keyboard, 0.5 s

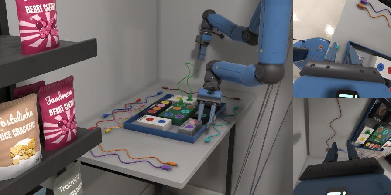R 290 458 1990, -19 96 -19, 6 -18 -98, 32. L 230 579 1398, -23 82 -53, -95 -7 30, 35. Base. Camera 1468, 0 33 95, 100 1 0

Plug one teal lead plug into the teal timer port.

R> d11 f14 w17 i8 e19 l12 L> d23 f37 w12 k4 e10 l2
